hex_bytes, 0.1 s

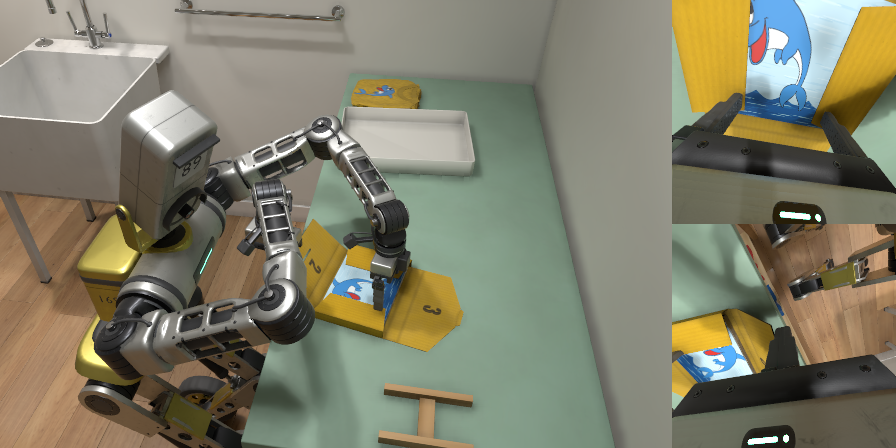R -138 893 861, 0 100 0, -93 0 36, 0. L 108 944 855, 1 100 0, 37 -1 93, 110. Base. Camera 1777, -1 66 75, 100 1 0

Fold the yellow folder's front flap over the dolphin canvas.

8016F67958597FD802FFF800800800800800800000800800800
